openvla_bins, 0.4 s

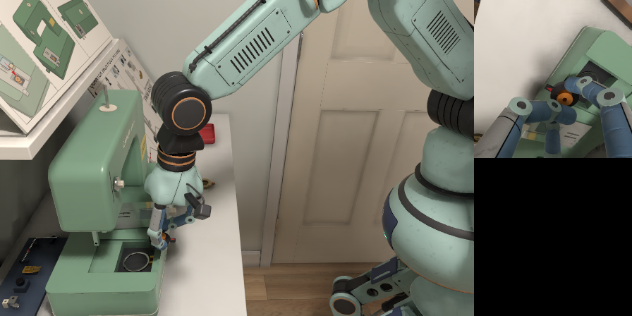R -119 133 672, -15 85 51, -98 -8 -16, 30, tips 0 19 122, 21 12 149, -22 12 149. Base. Camera 576, 5 -85 -52

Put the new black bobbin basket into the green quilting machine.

102 139 120 128 128 128 27 128 128 128 128 128 128 128 128 128 128 128 128
